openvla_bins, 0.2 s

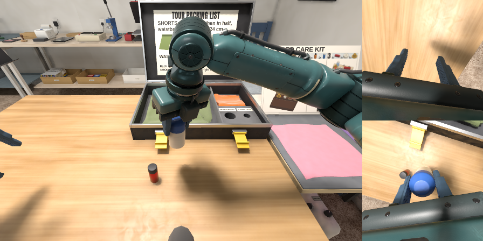R -12 17 398, -13 63 77, 87 -29 39, 43. L -381 80 338, 1 53 85, 0 85 -53, 60. Base. Head 0 38. Camera 1210, 0 -79 -62

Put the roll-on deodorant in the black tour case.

149 116 142 129 137 136 89 128 128 128 128 128 128 139 128 128 128 128 128
